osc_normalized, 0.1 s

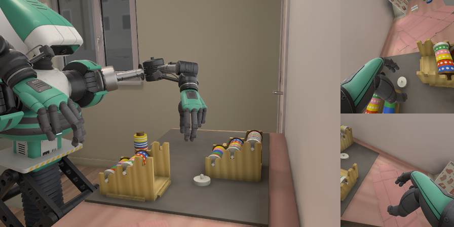R 411 -297 1090, 2 17 -98, 100 -7 0, 65, tips 15 7 124, 23 87 125, 6 87 125, -10 40 66, -22 39 59. L 545 75 1010, -9 -5 -99, -59 81 1, 69, tips 15 -5 124, 24 -89 125, 7 -89 125, -10 -40 66, -21 -39 59. Base. Camera 878 -764 1260, -41 89 -20, 91 41 -4

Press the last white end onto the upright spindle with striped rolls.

[0.000, 0.000, 0.000, 0.000, 0.000, 0.000, -0.35, 0.000, 0.000, 0.000, 0.000, 0.000, 0.000, 0.000, 0.000, 0.000, 0.000, 0.000, 0.000, 0.000, 0.000, 0.000, 0.085, -0.027, -0.107, 0.022, -0.024, 0.011, -0.44, 0.000, 0.000, 0.000, 0.000, 0.000, 0.000, 0.000, 0.000, 0.000, 0.000, 0.000, 0.000, 0.000, 0.000, 0.000, 0.000, 0.000, 0.000]
